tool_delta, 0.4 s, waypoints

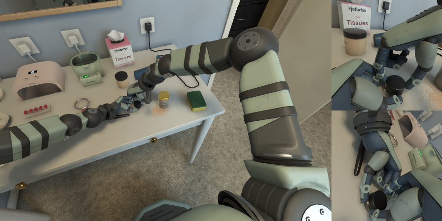R -126 514 438, 0 100 0, -94 0 33, 18, tips 13 17 104, 13 58 105, 5 36 62, -8 34 56. L -132 529 430, 82 55 18, 24 -3 -97, 15, tips 14 -22 104, 13 -61 105, 5 -38 52, -9 -36 47. Camera 541, 0 79 61, 100 0 0

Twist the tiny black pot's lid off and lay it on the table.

R500500500500500500482t501519495i502483495m500500498r500500498 L499500500500500500485t501485496i501516496m500500500r500500500
